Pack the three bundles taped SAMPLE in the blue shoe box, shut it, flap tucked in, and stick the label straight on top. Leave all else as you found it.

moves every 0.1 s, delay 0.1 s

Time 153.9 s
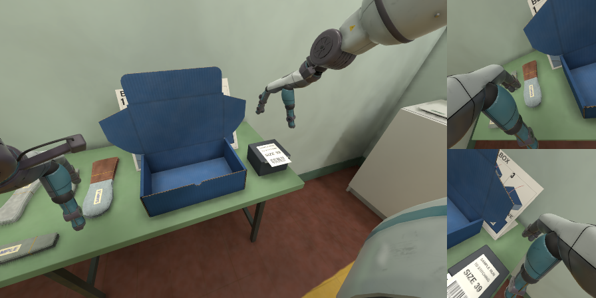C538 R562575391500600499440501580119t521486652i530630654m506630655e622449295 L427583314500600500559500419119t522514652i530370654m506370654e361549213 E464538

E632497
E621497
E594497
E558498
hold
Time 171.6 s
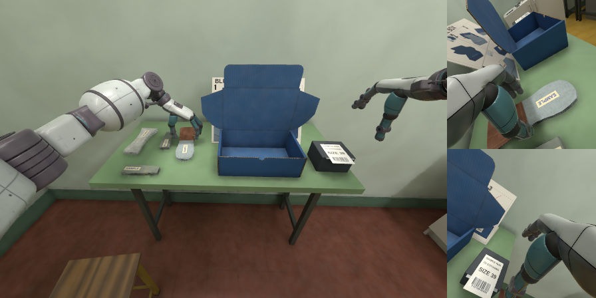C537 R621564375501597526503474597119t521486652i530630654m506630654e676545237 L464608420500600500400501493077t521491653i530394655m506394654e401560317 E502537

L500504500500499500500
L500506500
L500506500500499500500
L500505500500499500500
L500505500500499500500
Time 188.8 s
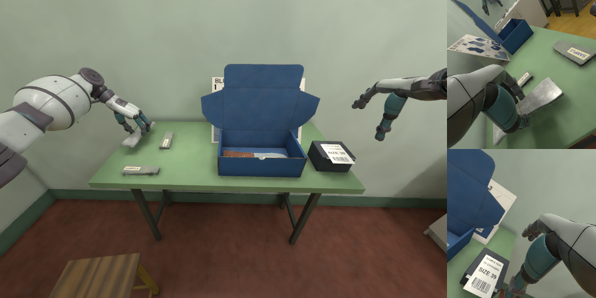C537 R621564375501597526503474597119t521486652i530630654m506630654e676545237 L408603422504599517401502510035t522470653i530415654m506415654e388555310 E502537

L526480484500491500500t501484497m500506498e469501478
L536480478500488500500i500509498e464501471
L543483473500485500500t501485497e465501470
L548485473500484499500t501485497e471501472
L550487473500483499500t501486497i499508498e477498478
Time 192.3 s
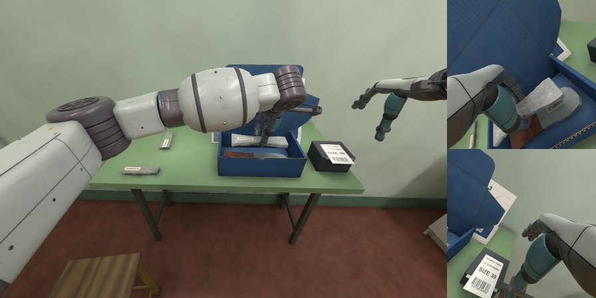C537 R621564375501597526503474597119t521486652i530630654m506630654e676545237 L543591387482598504491502400037t521472653i530416654m506415654e438547330 E502537

L500535500e499515499
L500531500e498516498
L500524500e499513498
L500517500e500508499
L500512500t500489498i500506499m500505498
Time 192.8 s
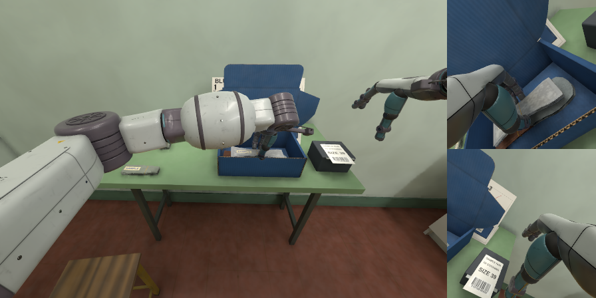C537 R621564375501597526503474597119t521486652i530630654m506630654e676545237 L543606387482598504491502400036t521472653i530416654m506415654e437555329 E502537

L500507500t500496500i500502500m500502500
Lt500501500i500499500m500499500
hold
Li500499500m500499500
Lt500500499i500499500m500499500
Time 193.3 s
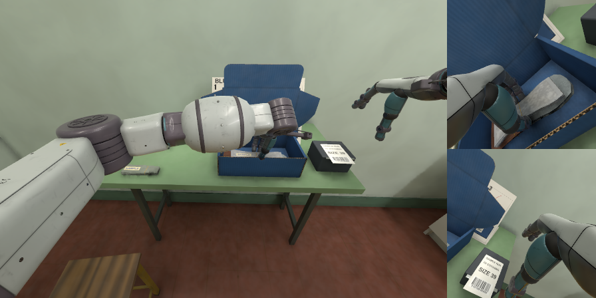C537 R621564375501597526503474597119t521486652i530630654m506630654e676545237 L543608387483598504491502400041t521475653i530414655m506413655e437556329 E502537

Lt500502500i500497500m500497500
Lt500506500i500492500m500492500
Lt500510500i500488499m500489499
Lt500509500i500489500m500489500
Lt500505500
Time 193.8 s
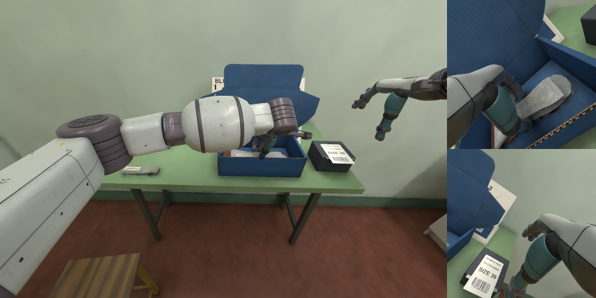C537 R621564375501597526503474597119t521486652i530630654m506630654e676545237 L543608387483598504491502400058t521482653i530404654m506404654e437556329 E502537

Lm500497500
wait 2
L499498500
L497489499
L493479498500500499500
L484471497
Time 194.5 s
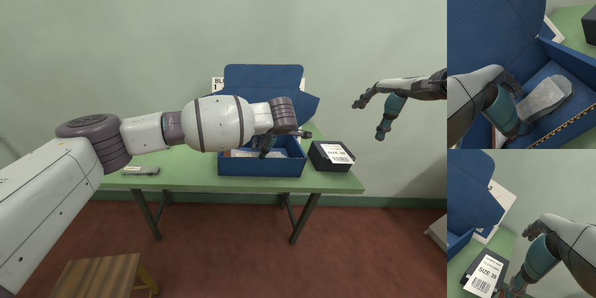C537 R621564375501597526503474597119t521486652i530630654m506630654e676545237 L543607386483598504491502400065t521485653i530400655m506399654e437556329 E502537

L475468496499500499500e474484497
L464468496499499499500e464484494
L458471495499499498500t500497500i500502500m500502500e458487491
L452476496499499498500t500494500i500505500m500505500e454489488
L449480498499500498500e452492485
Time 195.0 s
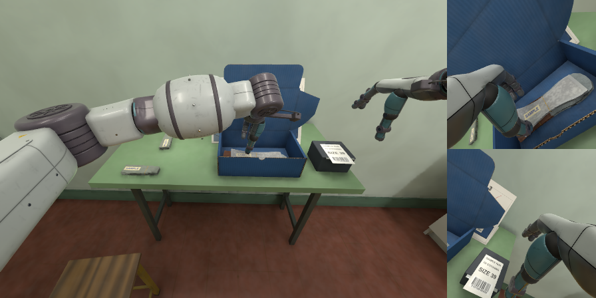C537 R621564375500597526503474597119t521486652i530630654m506630654e676545237 L529592384485599504492502400065t521485653i530400655m506400654e422549327 E502537

L446485500499500498500t500499500i499500500m500501500e449496481
L444491501499499498500t500494500i500504500m500502500e449499478
L444495501499499498500t500500501i500502500e451500476
L444499501499499498500t500498500m500501500e453502474
L444503500499500498500m500501500e453504471
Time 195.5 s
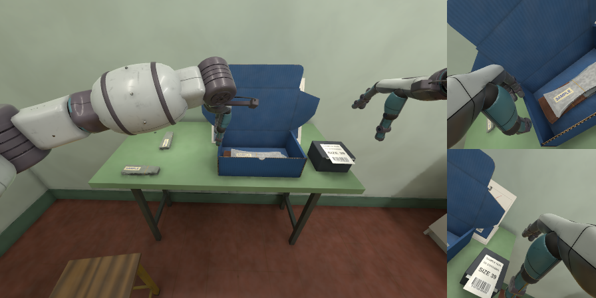C537 R621564375500597526503474597119t521486652i530630654m506630654e676545237 L502585384489599503492502400052t521478653i530406655m506404654e397547317 E502537

L444505498499500497500e454505468
L445509494e454505465
L446512491499499498500e456505463
L448516487499499498500e460506462
L449517485499499498500e459506458
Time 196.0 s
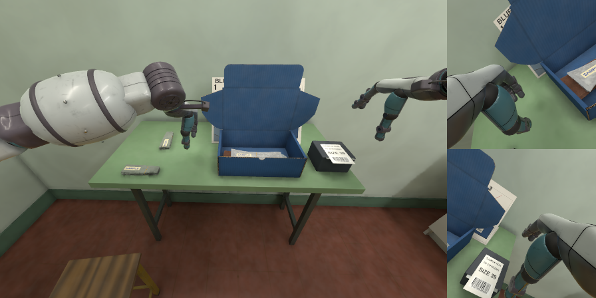C537 R621564375500597526503474597119t521486652i530630654m506630654e676545237 L473588382493600502493502400052t521478653i530406655m506405654e373549300 E502537

L450518484499500498500e462505457
L449518485499500498500e464503455
L449517487500499498500e467502454
L448516489500499497500e470498454
L450517491
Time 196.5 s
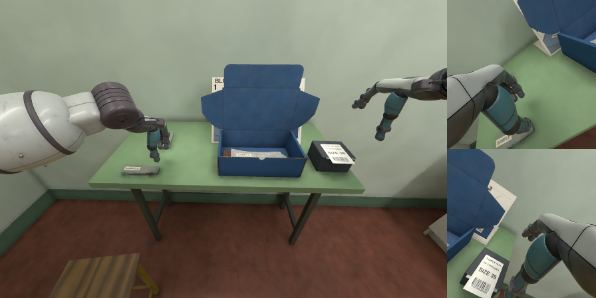C537 R621564375500597526503474597119t521486652i530630654m506630654e676545237 L447597374497600502494501400052t521478653i530406655m506405654e354552277 E502537

L455519494499500498500
L469520497
L483519499
L494512500
hold
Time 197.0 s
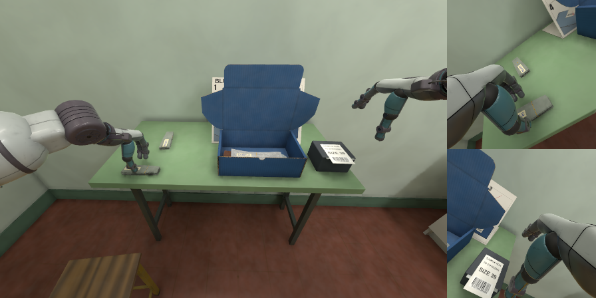C537 R622564375501597526503474597119t521486652i530630654m506630654e676545237 L429607371500600501494501400052t521478653i530406655m506405654e346552262 E502537

L500500500
hold
hold
L500502500500499500500
L501505500
L501506500
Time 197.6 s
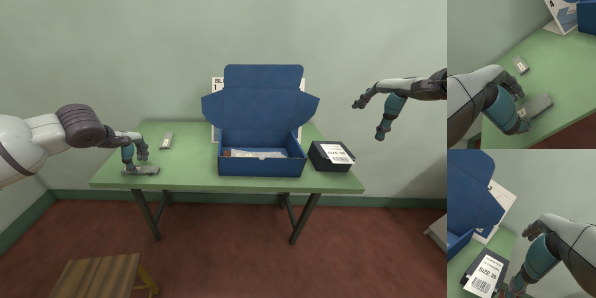C537 R621564375501597526503474597119t521486652i530630654m506630654e676545237 L428608371500600501495501400052t521478653i530406655m506405654e345552261 E502537

L500506500
L500505500500499500500
L500506500
L500505500
L500505500
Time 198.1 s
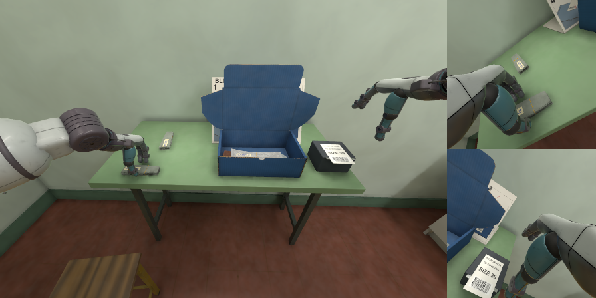C537 R621564375501597526503474597119t521486652i530630654m506630654e676545237 L428611371500600501496501400052t521478653i530406655m506405654e346553262 E502537

L500505500
L500506500
L500506500
L500506500
L500506500
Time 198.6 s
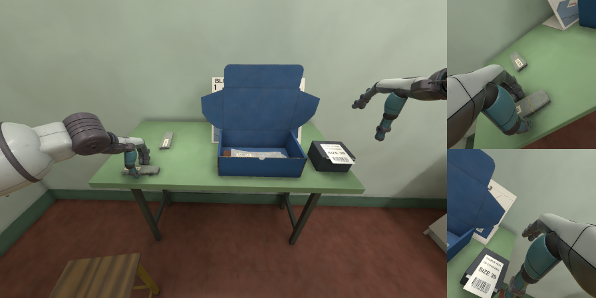C537 R621564375501597526503474597119t521486652i530630654m506630654e676545237 L428614371500600501496501400052t521478653i530406655m506405654e346554262 E502537

L500500500
hold
hold
hold
hold
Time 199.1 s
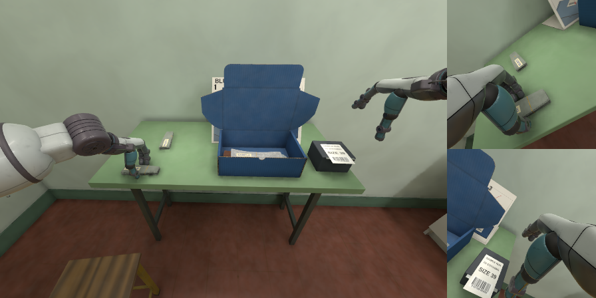C537 R621564375501597526503474597119t521486652i530630654m506630654e676545237 L428614371500600501496501400052t521478653i530406655m506405654e346554262 E502537

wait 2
L499499500t500499500i500502500m500502500
Lt500495500i500505500m500505500
Lt500492500i500509500m500508500
Lt500489500i500511500m500510500
Lt500491500i500505500m500505500
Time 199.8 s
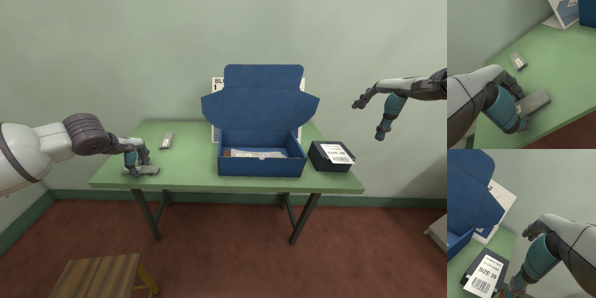C537 R621564375501597526503474597119t521486652i530630654m506630654e676545237 L428614371500600501496501400041t521473653i530412655m506411654e346554261 E502537

Lt500497499m500501499
Lt501487496i500509497m500503498
Lt502477493i499516495m500507497
L500499500t502474493i499517495m500509498
L500495500t503474493i499518495m500510497
L500488500
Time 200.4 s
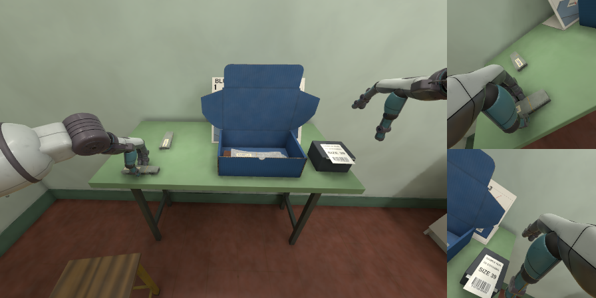C537 R621564375501597526503474597119t521486652i530630654m506630654e676545237 L428613371500600501496501400032t521468652i529416654m506415654e346554261 E502537

L501478500i500518495
L501472500
L500480500
L500492500
hold
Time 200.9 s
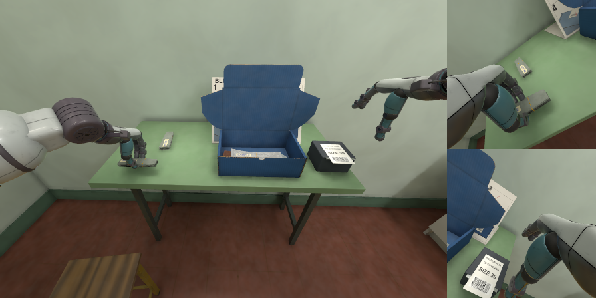C537 R621564375501597526503474597119t521486652i530630654m506630654e676545237 L428604371500600501496501400030t521467652i530418654m506416653e345552262 E502537

hold
L507492501
L515483502t502477493i500515495m500507498
L530479504e512497524
L542482506e518499533
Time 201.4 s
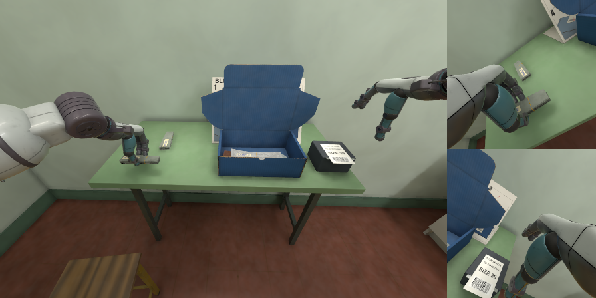C537 R622564375501597526503474597119t521486652i530630654m506630654e676545237 L432600372500600501496501400030t521467652i530418654m506416653e347552264 E502537

L550484507e524502540
L552486508e526501541
L552486507e528499541
L552484507
L552483507
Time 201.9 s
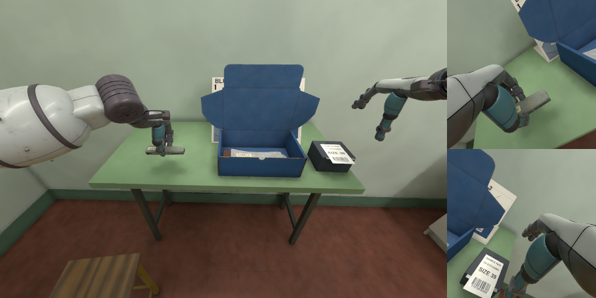C537 R621564375501597526503474597119t521486652i530630654m506630654e676545237 L457592375500600501496500400029t521466652i530418654m506416653e358552283 E502537

L552483507
L552485507e538495538
L552487507e539493536
L553490507e541494534
L553493507e543498532
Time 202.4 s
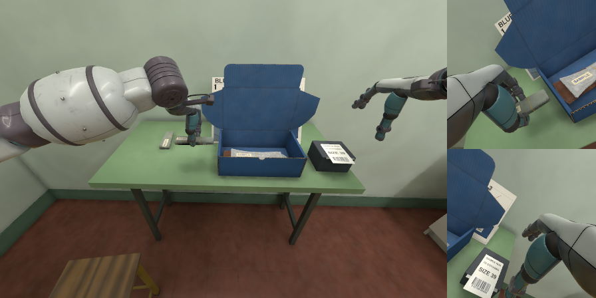C537 R621564375501597526503474597119t521486652i530630654m506630654e676545237 L484584379499600500496500400029t521466652i530418654m506416653e377550303 E502537

L554496507e544498530
L554499507e545499528
L554499507e547498526
L553498507e547498523
L553496507e548497521
